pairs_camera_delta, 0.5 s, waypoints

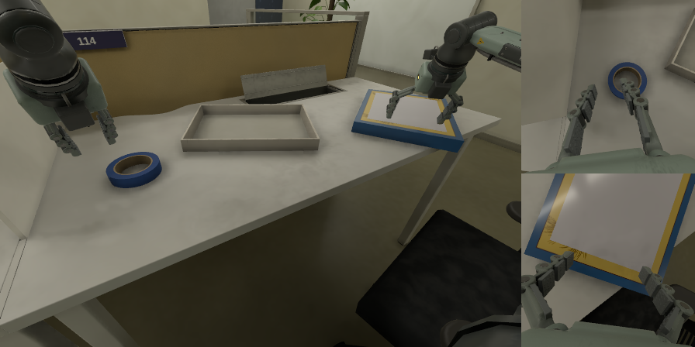R 434 -157 646, 14 48 87, 95 19 -26, 116. L -308 -60 411, -37 34 86, 75 -43 49, 46. Camera 319, 0 -80 -59

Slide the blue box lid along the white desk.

R: position x=+0 y=+0 z=+0 rotation rx=+0.1 ry=+0.0 rz=+0.0 | L: position x=-8 y=+34 z=+47 rotation rx=-5.3 ry=-7.0 rz=-6.4
